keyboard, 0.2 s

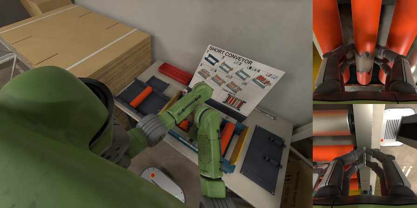R 197 684 225, 0 100 0, -60 0 -80, 0, tips 18 -9 145, 18 7 146, -18 6 146, -18 -9 146. L 216 712 379, 0 100 0, 80 0 -61, 43, tips 19 29 146, 18 -29 146, -18 -29 146, -18 29 146. Base. Camera 784, 0 83 56, 100 0 0

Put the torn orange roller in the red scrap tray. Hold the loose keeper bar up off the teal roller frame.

R> d2 r15 s2 thumb 0 -1 1 L> a2 s2 x15
